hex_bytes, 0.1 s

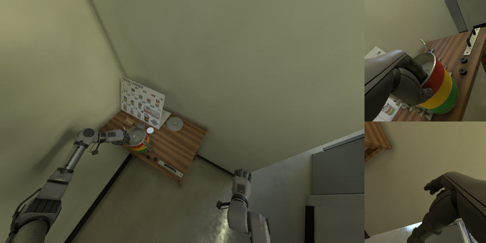R 303 730 73, 45 88 17, 18 -27 95, 96, tips 15 -12 123, 26 105 124, 5 106 125, -16 106 122, -40 102 103. L -366 744 310, 19 98 8, -91 20 -37, 3, tips 16 -36 123, 21 -56 125, 5 -53 124, -11 -54 121, -31 -63 109. Base. Head 12 58. Camera 886, 0 84 54, 100 0 0

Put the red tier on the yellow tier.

8008008008008008000008008008008008008008008008008008008008008008007FF7F27C1800800800BD97FF83C80C8017DA80C8007D780B7FE7D38017FC7D57FF800800800800800
